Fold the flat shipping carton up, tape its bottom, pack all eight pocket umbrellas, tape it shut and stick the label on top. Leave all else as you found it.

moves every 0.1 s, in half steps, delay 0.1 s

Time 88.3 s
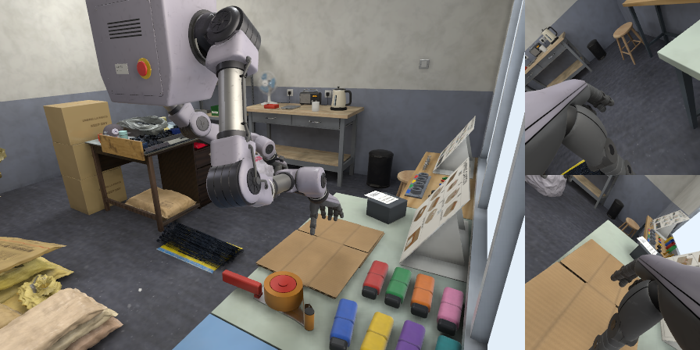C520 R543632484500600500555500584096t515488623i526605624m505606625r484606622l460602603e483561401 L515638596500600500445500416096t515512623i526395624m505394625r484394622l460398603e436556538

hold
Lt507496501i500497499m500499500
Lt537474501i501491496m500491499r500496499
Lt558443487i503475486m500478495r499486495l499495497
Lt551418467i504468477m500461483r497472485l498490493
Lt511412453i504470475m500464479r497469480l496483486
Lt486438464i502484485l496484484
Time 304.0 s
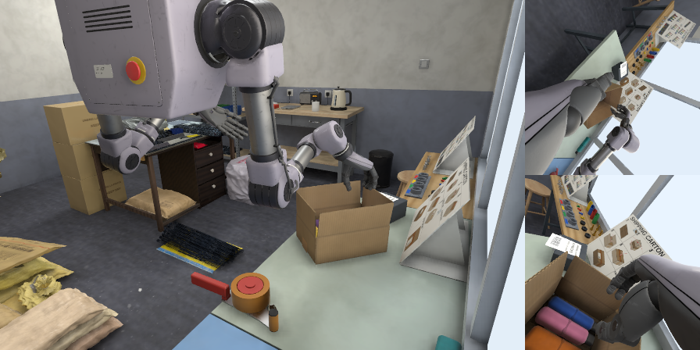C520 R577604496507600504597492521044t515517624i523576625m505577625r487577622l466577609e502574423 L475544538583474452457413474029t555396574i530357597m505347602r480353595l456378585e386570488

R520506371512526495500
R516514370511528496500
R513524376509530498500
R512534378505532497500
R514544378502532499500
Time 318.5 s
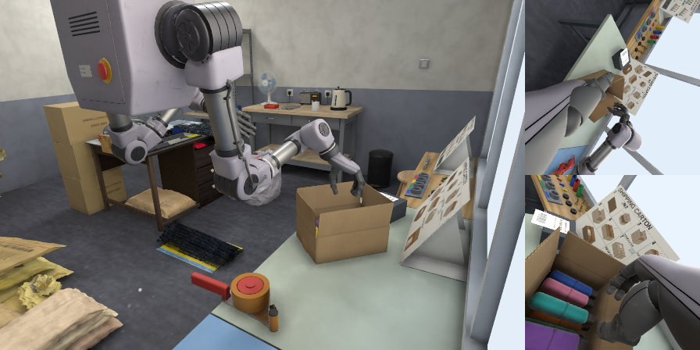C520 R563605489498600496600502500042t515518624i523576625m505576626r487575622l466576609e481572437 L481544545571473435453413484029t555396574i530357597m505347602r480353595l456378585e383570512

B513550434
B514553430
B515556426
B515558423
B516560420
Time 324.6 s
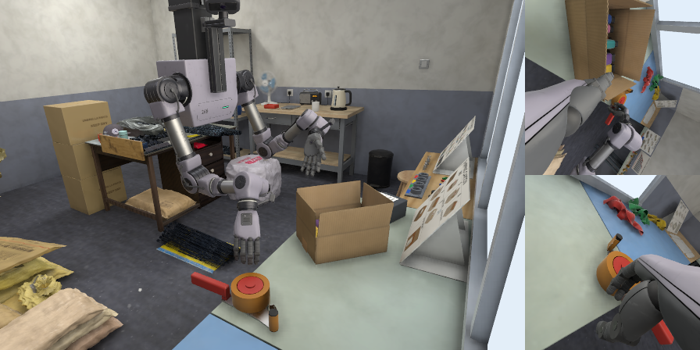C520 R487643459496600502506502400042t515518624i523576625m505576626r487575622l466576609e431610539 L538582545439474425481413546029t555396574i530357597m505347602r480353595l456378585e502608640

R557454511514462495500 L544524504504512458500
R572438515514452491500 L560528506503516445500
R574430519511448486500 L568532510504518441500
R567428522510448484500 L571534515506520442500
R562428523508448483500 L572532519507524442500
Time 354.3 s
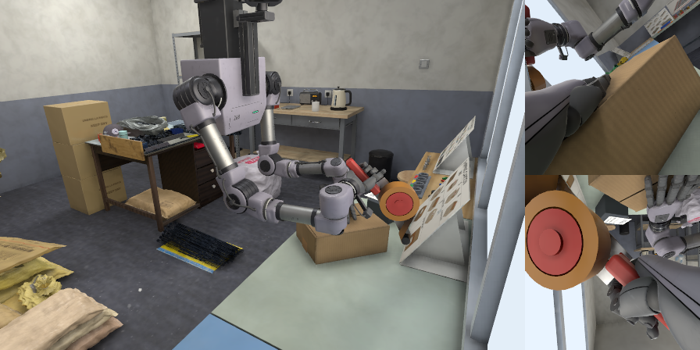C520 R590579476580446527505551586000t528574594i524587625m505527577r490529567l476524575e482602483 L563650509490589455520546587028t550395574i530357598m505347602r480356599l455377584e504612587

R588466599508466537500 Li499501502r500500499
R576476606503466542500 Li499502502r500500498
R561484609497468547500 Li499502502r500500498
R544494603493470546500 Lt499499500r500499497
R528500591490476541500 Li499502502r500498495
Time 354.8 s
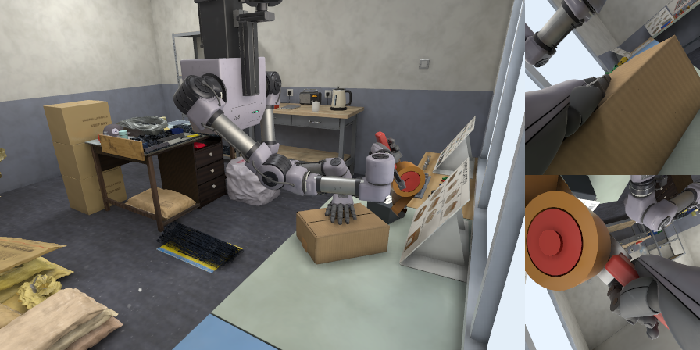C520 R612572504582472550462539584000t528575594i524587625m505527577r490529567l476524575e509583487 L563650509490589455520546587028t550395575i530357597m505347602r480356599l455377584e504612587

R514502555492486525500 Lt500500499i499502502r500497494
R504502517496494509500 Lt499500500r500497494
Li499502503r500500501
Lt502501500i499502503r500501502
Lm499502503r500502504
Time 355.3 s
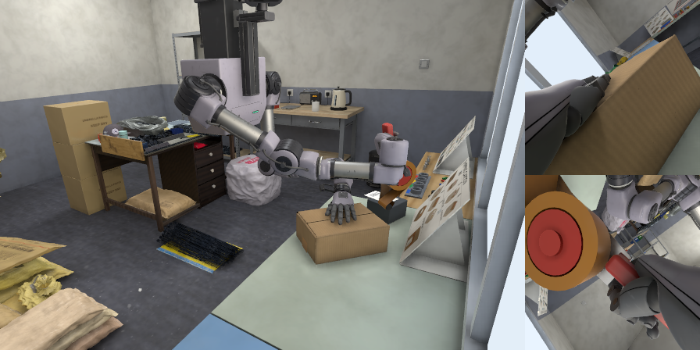C520 R616573517579490560446534577000t528575594i524587625m505527577r490529567l476524575e516574489 L563650509490589456520546587028t550394574i530356596m505346602r480352593l455377584e504612586

Li499502502r500502503
R500500498 Li499503503m499503503
R502500499 Lt501500500i499502502m499504504r500501501
Li499503503m499504503
Lm499503502
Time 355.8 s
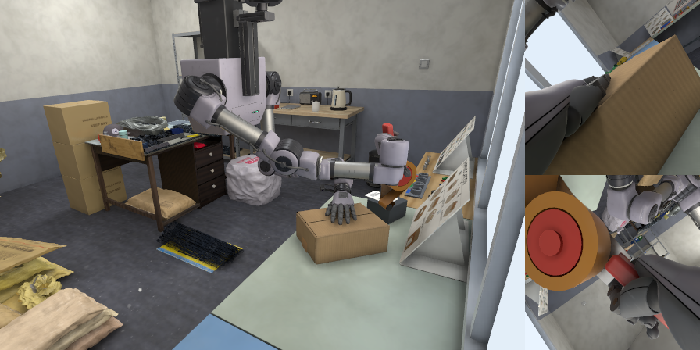C520 R616573516579490560446534577000t528575594i524587625m505527577r490529567l476524575e516574488 L563650509490589456520546587028t550394574i530357597m505346602r480355597l455377584e504612586

R498500500498500501500 Lm499503503r500501501
Lt501501501m499502503
R500514500 Lm499502502
R500542502499500504500 L497514503t502501501i499503504m499503504
R498562501497500505500 L497516503t503502500i499503504m499503503
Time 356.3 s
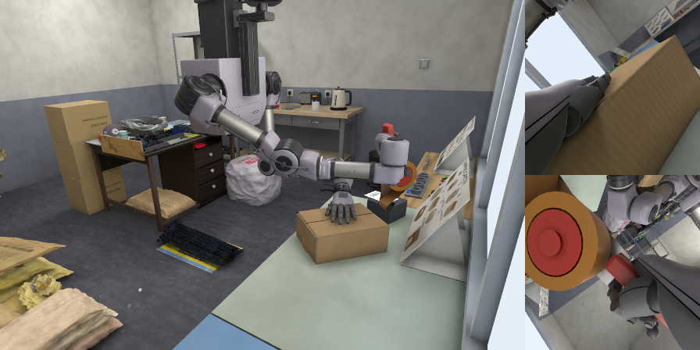C520 R616574516579491560446534577000t528575594i524587625m505527577r490529567l476524575e516574488 L563650509490589456520546587028t551395574i530357597m505347602r480355597l455377584e504612586

R496568501497500505500 L497516503i499503504m499504504r500501502
R490558498496500507500 L497518503t501501500i499503504m499503504
R483540494495500513500 Lt501500500m499504504r500502502
R476524490494500517500 Lt502500500i499502503m499503504r500504504
R472516489493500521500 Lt500499500i499502503m499503504r500503503
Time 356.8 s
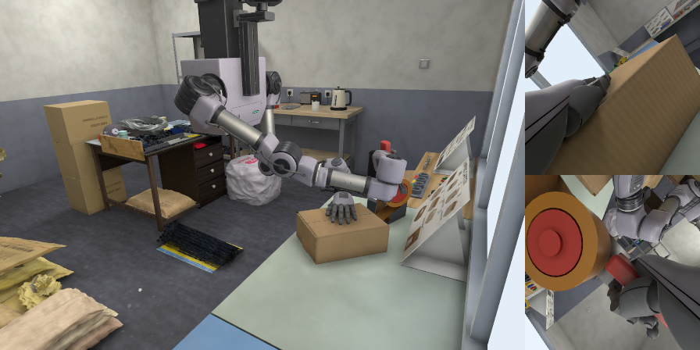C520 R614590516579497561443532576000t528575594i524587625m505527577r490529567l476524575e514576487 L563650509490589456520546587029t550395574i530356597m505346602r480355597l455377584e504612586

R475510492495500519500 Lt499499500i499503504m499503504r500502501
R483508494r500503497 Lt498500500m499504504
Ri500498500l500501499 Lt500501500m499502503r500502502
Rr500503497 Lt501501501i499503503m499503503r500503503
Rr500503497l500501500 Lt502501501i499503503m499504504
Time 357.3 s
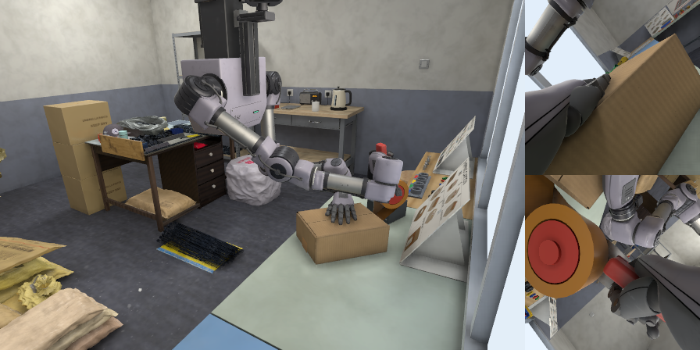C520 R611591515579502561442531575000t527574595i524585625m505527577r490530565l476524575e512580488 L563650509490589455520546587028t550394574i530356597m505346602r480355597l455377584e504612586

R490496498t502514485r500503497l500501500 Li499503502m499504504
R490478498r500503497l500501500 Li499503502m499504504r500503503
R492464498 Li499504503m499504504r500502503
R492460498 Li499503503m499504504
R488462497497500514500r500503496 Li499502502m499504504
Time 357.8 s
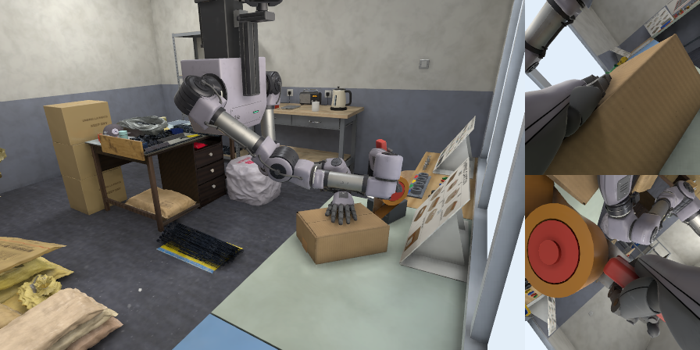C520 R611587514579501561442531575000t527574595i524586625m505527577r489534563l476526575e512580488 L563650509490589455520546587028t551395575i530357596m505346602r480356597l455377584e504612586

R484468496498502510500r500502495l500501499 Li499501502m499504504r500502502
R479478495499502506500 Li499502502m499504505
R476484496500502500500r500502494l500501499 Li499502503m499505505
R474484496501502496500i500496500l500501500 Li499503504m499504505r500502503
R473486494501502496500t501512487r500501493l500501500 Li499502503m499504505
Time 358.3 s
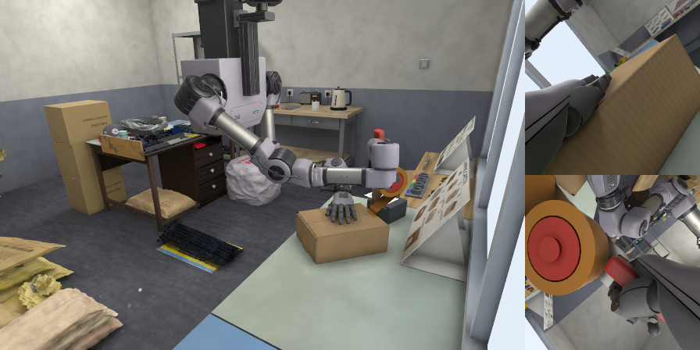C520 R608579514580498560443533576000t528575594i524587625m505527577r489534563l475527574e510582490 L563650509490589455520546587028t551395575i530357596m505346602r480355597l455377584e504612586

R471488493502500492500 Li499504505m499504505
R467496492502500490500 Lt501500500i499504505m499504505
R463502493503500488500 Li499504504m499504504
R461504493503500488500 Li499504504m499503504
R461504493502498490500 Li499504504m499503503r500502502
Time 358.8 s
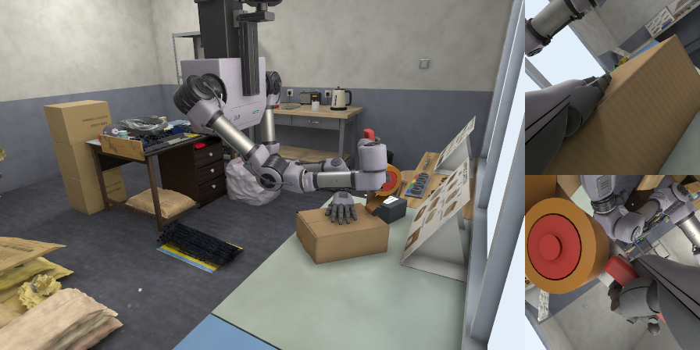C520 R600577512580491559447536577000t528575594i524587624m505527578r489533562l475528574e504589492 L563650509490589455520546587028t551395574i530357597m505346602r480355598l455377584e504612587

R461506491502498490500 L497518503i499504505m499503504
R463508491502500492500 Lt501501500i499504505m499508508
R461510491501500494500 Li499504504m499504504
R459512490501500496500 Li499504504m499507506
R459514490500500498500 Lt502501500i499503504m499504503
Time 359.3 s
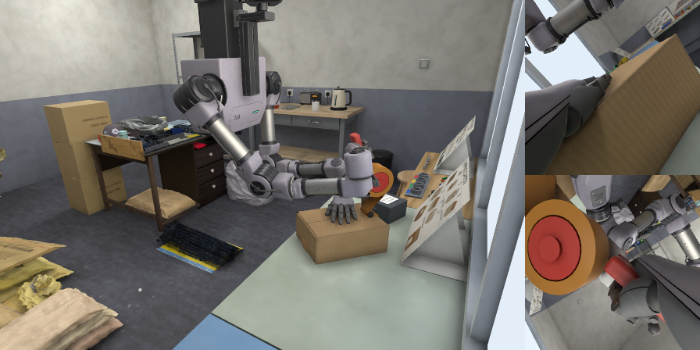C520 R590577510579482559450539578000t528575594i524587624m505527578r489533562l475528574e496596493 L563650509490589455520546586028t551395574i530357597m505347603r480356598l455377584e504612587

R460516488502500499500 Lt502500500i499503504m499503503
R458516486 Lt501500500i499503504m499504503
R465516490502498500500 Li499503503m499503503
Rr500503498 Lt499500500i499502503m499505505
Rr500504498l500501499 Lt499500500i499502503m499502503
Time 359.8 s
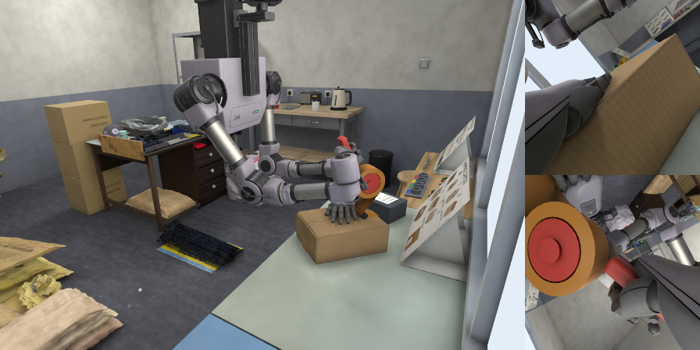C520 R581577507577478559452541578000t527575594i524586624m505527578r489533562l475528574e489601493 L563650509490589455520546587028t552395574i530356597m505347601r480355597l455377584e504612587

Rr500504499 Lt498500501i499503503m499503503
Rr500503497l500502499 Lt498500501i499504504m499503504
R494516501 L491500512i499503503m499505506
R492516498r500502494 L488472526509498498500i499504504m499505506
R490516500 L480458551513496497500t502501500i499502502m499503503
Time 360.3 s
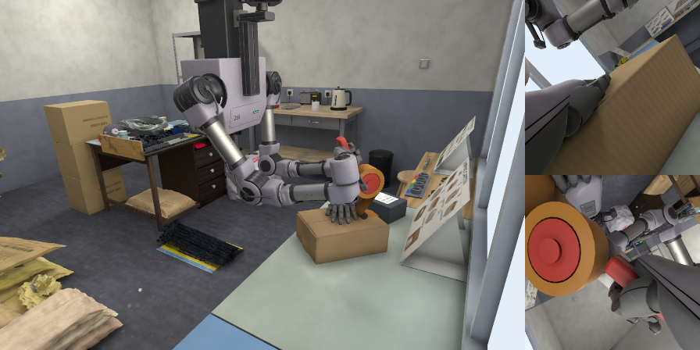C520 R580577506577477560452541578000t527575594i524586624m505527578r489534563l475530573e489601493 L563649509490589455520546587027t549395575i530358599m505348603r480356598l455377584e504613587

R486516499 L473468578517496498500t505501500i500499498m500498498r500499499
R484516496501502504500r500503496 L469482597519494498500t506501500i500496495m500496496
R482516498l500501500 L467490603519494498500m500496496r500499498
R472516496501500502500r500502495l500501499 L471500581515496497500i501495495r500499499
R455518489502500500500l500502499 L483516545511498498500
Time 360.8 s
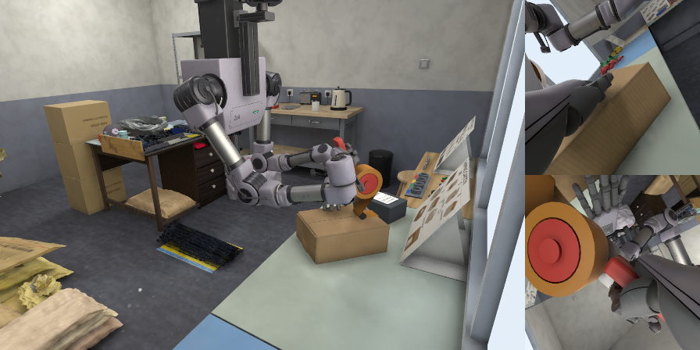C520 R577577506577476559453541578000t527575594i524586624m505527578r489534563l475530573e486602493 L557642530495595468516532593027t555396575i530362603m505347603r480356598l455377584e495613602

R440520484502500500500r500501494 L492526517
R432520482502500500500r500501493 L495528503i500497496
R428522485502500500500l500501500 L495522503i500499498
R424522484502500500500 Li500500499
R418522481501500502500 Li500504504
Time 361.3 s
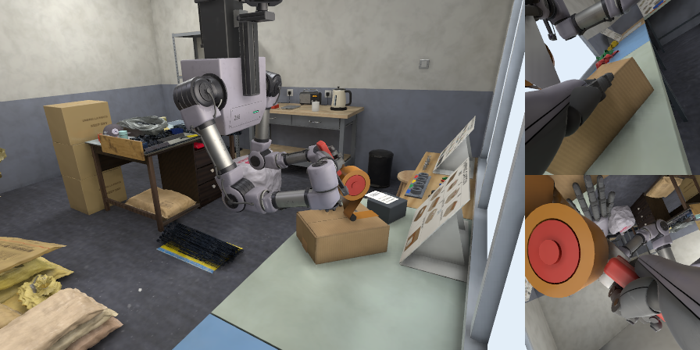C520 R565578503575471559455543578000t527575594i524586624m505527578r489533562l474532572e474607492 L556646536496596472516529594030t555396575i530357597m505345600r480355597l455377584e492612608

R418522481503500503500 L496510501i500501500r500501501
R420522483503500505500 Li499504504m500503503
R422522484501498504500 Li500501499
R420522481501498504500 Li499504503m500504504r500502502
R422522482503500507500 Li500501499
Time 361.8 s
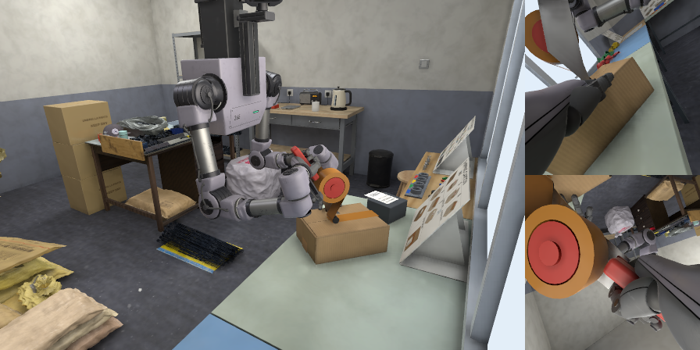C520 R543579498573464559459546579000t527574595i524585624m505527578r489533562l474533572e455611487 L556647536495595470516530594031t555396575i530356597m505345600r480354596l455377584e493612609

R422522482503500507500 Li499504503
R420522481501500506500r500503497 Li500500497m500504504
R418522481500500508500r500503498l500501499 Li500503501m500504505r500502502
R420522483502500509500l500502499 Li500499496
R437520487 Li500499496
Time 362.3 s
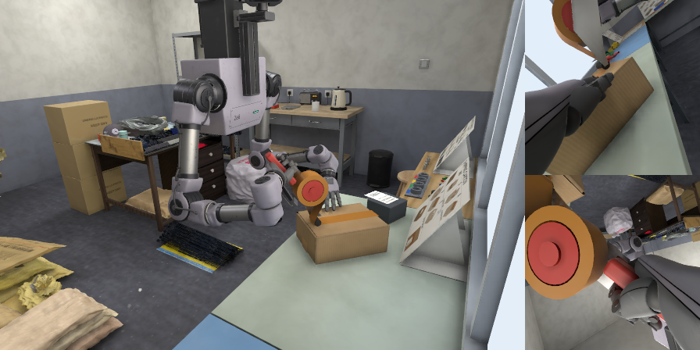C520 R525580494570459558462547579000t527574595i524585624m505527578r489534563l474533572e432609480 L555647536495595470516530594031t555396575i530356596m505345599r480355596l455377584e493612609

R469518493499500512500r500502496 Li500499497m500505506r500503503
Rr500502494l500501499 Li500501502m500506507
Li500501504m500507508
R500500500501500504500 Li500502504m500507509
Li500502504m500508509r500503504
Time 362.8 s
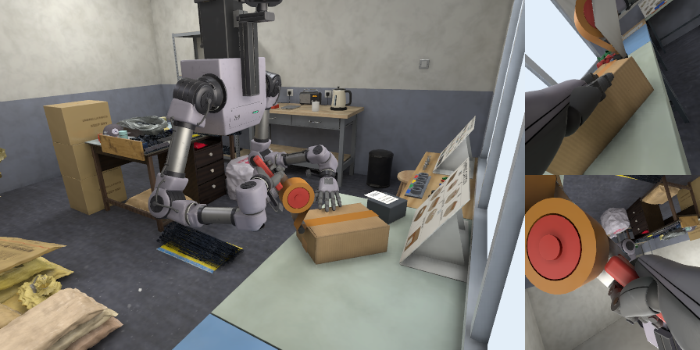C520 R515583492571461558460545580000t528576593i524587624m505528578r489534563l474535570e421606477 L555647536496595470515530594031t555396575i530356594m505344599r480354596l455377584e492612609

Li500503504m500507508r500503505
Li500503504m500508509
R499500498499500498500 Li500501502
R483500494501500488500 Li500501502m500508508
R466502488505498481500 Lm500508508r501507507
